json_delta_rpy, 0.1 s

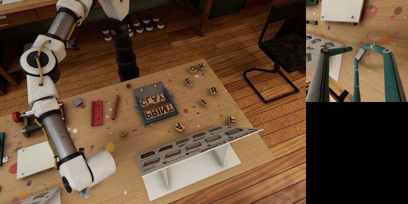R 234 -817 22, -50 -21 -84, 77 33 -54, 41, tips 0 -24 198, 26 11 199, -26 12 199. Base. Camera 596 -818 839, -24 49 -84, 91 40 -3

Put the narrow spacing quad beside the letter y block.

{"arm": {"grip": 0.27, "middle": {"middle_x": -0.1, "middle_y": 1.4, "middle_z": -0.1}}}
